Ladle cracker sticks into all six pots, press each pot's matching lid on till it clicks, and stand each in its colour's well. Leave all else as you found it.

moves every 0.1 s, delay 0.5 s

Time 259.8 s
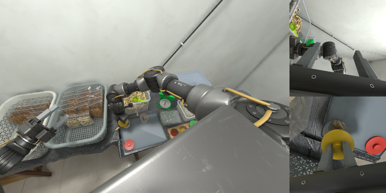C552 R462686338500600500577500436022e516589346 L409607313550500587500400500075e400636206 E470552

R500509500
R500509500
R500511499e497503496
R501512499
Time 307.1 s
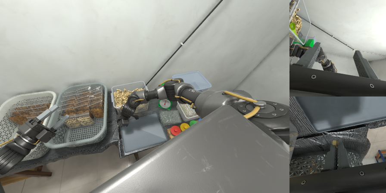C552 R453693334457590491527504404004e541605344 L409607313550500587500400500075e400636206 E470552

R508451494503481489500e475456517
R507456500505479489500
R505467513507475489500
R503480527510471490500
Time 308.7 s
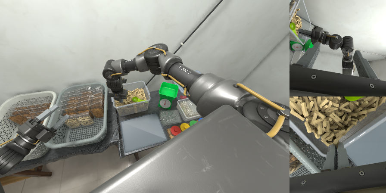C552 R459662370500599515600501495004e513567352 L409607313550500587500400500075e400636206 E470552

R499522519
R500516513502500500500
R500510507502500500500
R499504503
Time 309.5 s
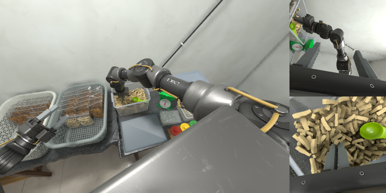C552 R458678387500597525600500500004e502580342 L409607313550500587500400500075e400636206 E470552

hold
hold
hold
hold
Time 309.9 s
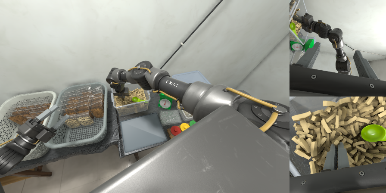C552 R458678388500597526600500500004e502580342 L409607313550500587500400500075e399636206 E470552

hold
hold
hold
hold
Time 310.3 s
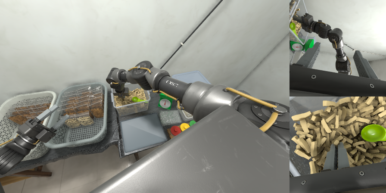C552 R458678388500597526600500500004e502580342 L409607313550500587500400500075e400636206 E470552

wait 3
R500500500500500500540
R500500500500500500540
R500500499500500500540
R500500499500500500535
hold
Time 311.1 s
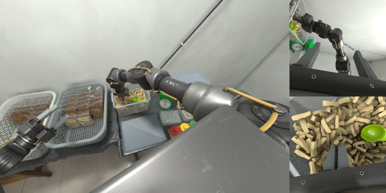C552 R458678388500597526600500500004e502580342 L409607313550500587500400500075e400636206 E470552

hold
R500499500
R500495500
R500489500
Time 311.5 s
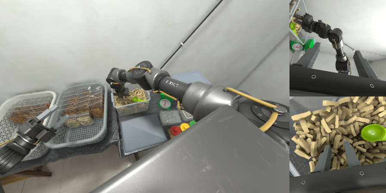C552 R458678388500597526600500500044e502580342 L409607313550500587500400500075e400636206 E470552

R501479501
R500470501
R502463500499499500500
R505462498499497500500e516466517
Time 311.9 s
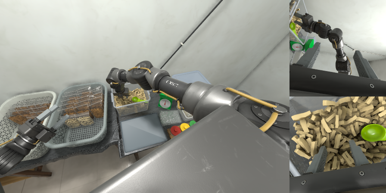C552 R458677388500597526600500500050e503580342 L409607313550500587500400500075e400636206 E470552

R516464496498493499500e527466521
R528469492498488498500
R539474490497483497500
R545477488496479497500
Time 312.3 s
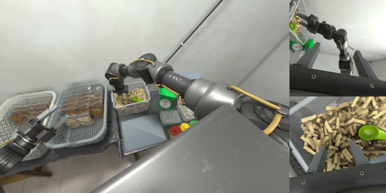C552 R458665388500597526600500501050e507571347 L409607313550500587500400500075e400636206 E470552

R550478487495477497500
R550478486495477497500
R549478486495477497500
R549478486495477497500
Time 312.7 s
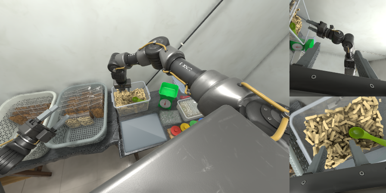C552 R468654385498597524599498516050e522558357 L409607313550500587500400500075e400636206 E470552

R550478486495477497500
R550479486495477496500
R551479486495477496500e548479495
R550478487496477497500
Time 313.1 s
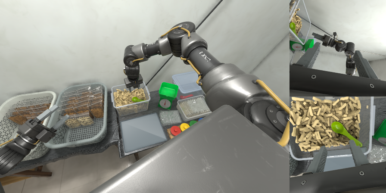C552 R490644379495599516587496550050e544549362 L409607313550500587500400500075e400636206 E470552

R550478486496477497500
R550478486495477496500
R549479487495478496500
R546480488496479497500
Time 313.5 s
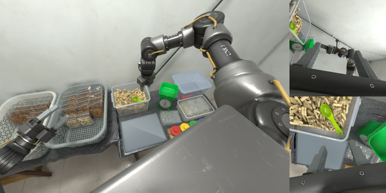C552 R507636374496599510569496572050e565541362 L409607313550500587500400500075e399636206 E470552

R537484490497483498500
R525489493497488498500
R513494497
R504498500499498499500
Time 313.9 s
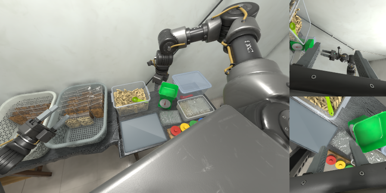C552 R530626368498600503539498592050e584535357 L409607313550500587500400500075e400636206 E470552

hold
hold
hold
hold
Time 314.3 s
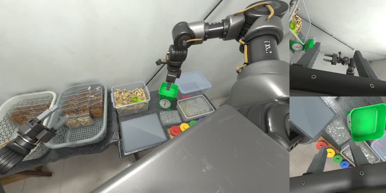C552 R538622365499600500526500597050e594533352 L409607313550500587500400500075e399636206 E470552

hold
hold
hold
hold
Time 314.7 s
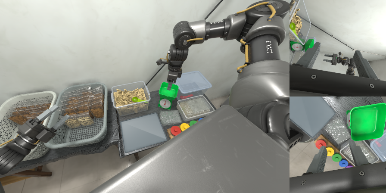C552 R539622365500600499526501597050e595533352 L409607313550500587500400500075e400636206 E470552

R500500499
hold
hold
hold
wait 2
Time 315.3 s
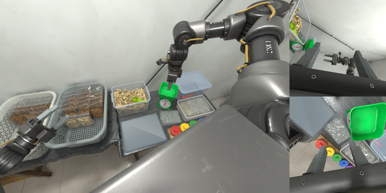C552 R539622365500600499526501597050e595533352 L409607313550500587500400500075e400636206 E470552

hold
hold
hold
hold
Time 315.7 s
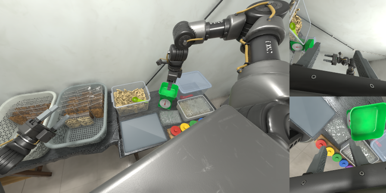C552 R539622365500600500526501597050e595533352 L409607313550500587500400500075e400636206 E470552

hold
hold
hold
hold
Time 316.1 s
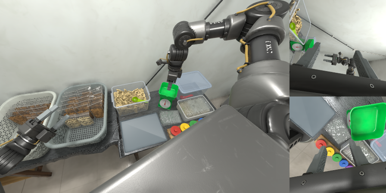C552 R539622365500600500526501597050e595533352 L409607313550500587500400500075e400636206 E470552

done
